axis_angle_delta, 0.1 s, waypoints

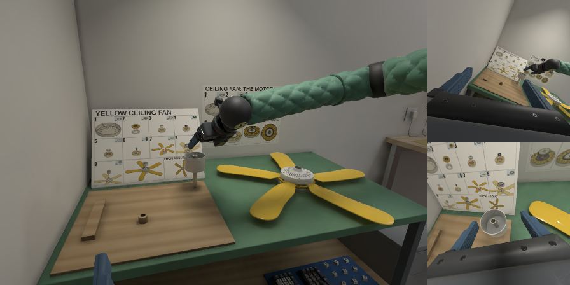R 826 -238 182, 76 -17 -63, -22 -97 0, 92. L 509 285 213, 91 -41 8, -42 -89 20, 110. Base. Camera 277 292 416, 66 -69 -29, -72 -69 3

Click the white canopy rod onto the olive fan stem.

right position: 1.1 1.7 -0.9; rotation: 0.02 -0.63 -0.77 0.7
left position: -0.1 -0.1 0.1; rotation: 0.32 0.15 0.93 0.6
base: 0.0 0.0 0.0
